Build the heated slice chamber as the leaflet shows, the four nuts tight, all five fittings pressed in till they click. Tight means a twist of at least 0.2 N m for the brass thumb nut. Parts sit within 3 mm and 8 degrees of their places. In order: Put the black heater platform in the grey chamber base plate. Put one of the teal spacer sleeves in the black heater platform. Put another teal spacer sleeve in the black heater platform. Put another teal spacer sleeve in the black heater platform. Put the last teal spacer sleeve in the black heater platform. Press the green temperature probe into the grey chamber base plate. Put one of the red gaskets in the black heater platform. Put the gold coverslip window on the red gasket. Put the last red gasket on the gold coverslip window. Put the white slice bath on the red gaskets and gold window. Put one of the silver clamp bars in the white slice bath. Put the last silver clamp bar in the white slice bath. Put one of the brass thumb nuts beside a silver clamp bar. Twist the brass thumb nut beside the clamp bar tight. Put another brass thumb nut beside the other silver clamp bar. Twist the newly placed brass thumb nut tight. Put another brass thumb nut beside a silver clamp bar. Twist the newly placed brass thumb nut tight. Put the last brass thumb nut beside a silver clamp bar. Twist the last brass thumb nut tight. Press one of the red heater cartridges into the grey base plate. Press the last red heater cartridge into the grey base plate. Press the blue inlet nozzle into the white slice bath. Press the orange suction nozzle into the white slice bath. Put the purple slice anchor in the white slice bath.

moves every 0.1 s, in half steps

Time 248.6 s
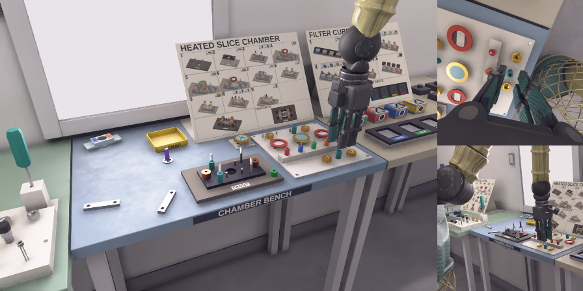C529 R575598430500600500537500407026e606424418

R500506500e480504502
Re492500501
Re497500500
Re498500499
Re500500500
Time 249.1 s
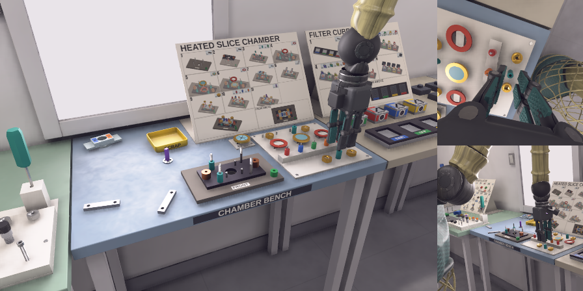C529 R575599430500600500537500407026e603424419

Re500500500
Re500500500
R500502500
R500516500
R500530500
R498530499
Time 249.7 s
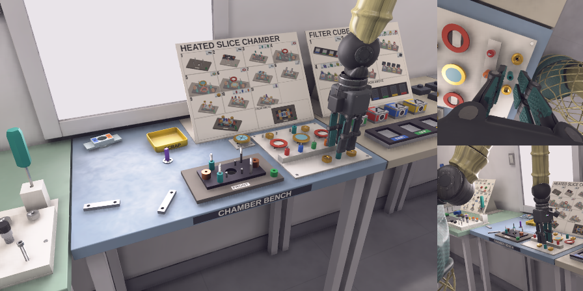C529 R575601430500600500537500407026e597426420

R498522499
R501510498502500501500
hold
hold
R498498499500500500474
